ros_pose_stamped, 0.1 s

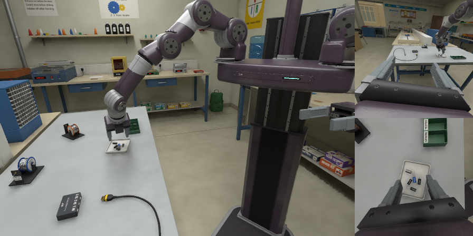R 425 -525 67, -22 -46 -86, -91 42 1, 64. L 255 167 252, 71 -70 -7, -71 -70 -11, 94. Base. Camera 845 185 444, -71 -61 -36, -64 77 -3
right_pose: {position: {x: 0.4250, y: -0.5254, z: 0.0672}, orientation: {x: 0.521, y: -0.811, z: 0.140, w: 0.226}}
right_gripper: {position: 0.0638}
left_pose: {position: {x: 0.2550, y: 0.1672, z: 0.2520}, orientation: {x: 0.659, y: -0.317, z: 0.644, w: 0.224}}
left_gripper: {position: 0.0940}
base: {forward: 0.0000, left: 0.0000, turn_left: 0.000}

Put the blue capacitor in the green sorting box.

right_pose: {position: {x: 0.4234, y: -0.5302, z: 0.0638}, orientation: {x: 0.519, y: -0.812, z: 0.139, w: 0.227}}
left_pose: {position: {x: 0.2550, y: 0.1672, z: 0.2520}, orientation: {x: 0.659, y: -0.317, z: 0.644, w: 0.223}}
base: {forward: 0.0001, left: 0.0001, turn_left: 0.000}
